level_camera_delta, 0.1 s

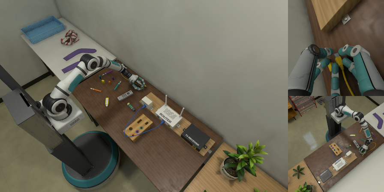R -83 1256 1056, 67 65 -35, -37 71 59, 29, tips 0 -23 147, 22 -7 147, 14 19 147, -14 15 146, -22 -7 146. Base. Camera 2049, -4 80 60, 100 5 0

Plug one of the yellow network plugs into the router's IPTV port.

R504504506491500507505t500499499i501500499m500501500r500509503l499500500
